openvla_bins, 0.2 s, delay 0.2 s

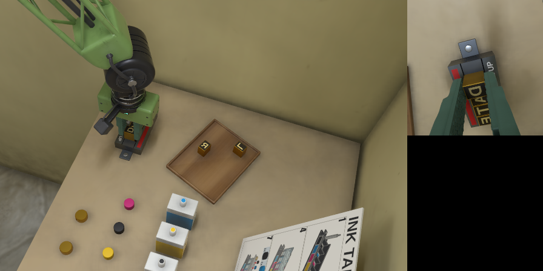R -157 -2 1068, -10 54 84, -95 -29 8, 23. Camera 948, 9 -54 -84

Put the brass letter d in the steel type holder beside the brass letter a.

128 129 131 128 128 128 38
